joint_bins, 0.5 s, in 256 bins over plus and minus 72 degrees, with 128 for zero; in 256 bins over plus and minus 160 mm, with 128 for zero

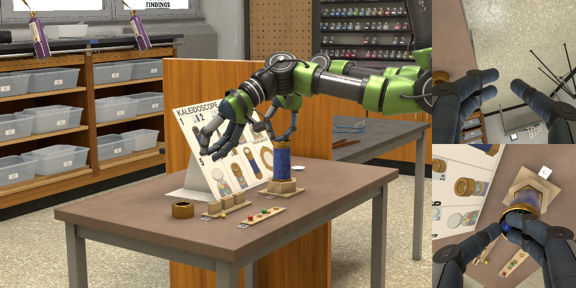R joints -7 4 93 34 -49 139, 593 -88 175, 23 18 -96, -76 -58 -29, 4, tips 0 -11 145, 12 11 146, -12 10 146. L joints 18 -22 123 -52 -61 -91, 409 423 238, 47 29 -84, -2 95 31, 14, tips 0 17 145, 12 -14 147, -12 -15 147. Torso joints 815. Base. Camera -581 1553 540, 64 -74 -19, -76 -65 -2

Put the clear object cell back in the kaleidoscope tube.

128 128 128 128 128 128 0 128 131 127 128 126 127 128 126 127 128 128 128 128 128 128 28 128 128 128 128 128 128 128 128 128 128 128 128 128
